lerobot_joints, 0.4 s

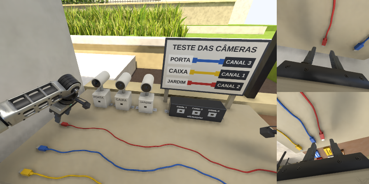R joints 35 74 -34 106 -121 107 -59, 371 -481 63, -7 -37 -93, 98 -18 0, 45. L joints 67 46 -64 80 -136 104 -75, 534 395 61, 10 48 -87, -98 18 -1, 46. Torso joints 385. Base. Camera 130 7 443, 86 6 -50, 8 -100 0
{"right_j1.pos": 34.7, "right_j2.pos": 74.3, "right_j3.pos": -33.8, "right_j4.pos": 106.2, "right_j5.pos": -120.5, "right_j6.pos": 107.5, "right_j7.pos": -59.0, "right_grip.pos": 41, "left_j1.pos": 66.7, "left_j2.pos": 45.7, "left_j3.pos": -64.0, "left_j4.pos": 80.4, "left_j5.pos": -136.1, "left_j6.pos": 104.2, "left_j7.pos": -75.3, "left_grip.pos": 42, "t1.pos": 385.3, "forward.pos": 0.0, "left.pos": 0.0, "turn_left.pos": 0.0}

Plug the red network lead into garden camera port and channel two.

{"right_j1.pos": 34.6, "right_j2.pos": 74.2, "right_j3.pos": -34.2, "right_j4.pos": 106.1, "right_j5.pos": -121.7, "right_j6.pos": 107.4, "right_j7.pos": -58.7, "right_grip.pos": 41, "left_j1.pos": 68.0, "left_j2.pos": 45.6, "left_j3.pos": -66.3, "left_j4.pos": 80.1, "left_j5.pos": -135.8, "left_j6.pos": 103.8, "left_j7.pos": -74.7, "left_grip.pos": 42, "t1.pos": 384.2, "forward.pos": -0.2, "left.pos": 0.0, "turn_left.pos": 0.0}
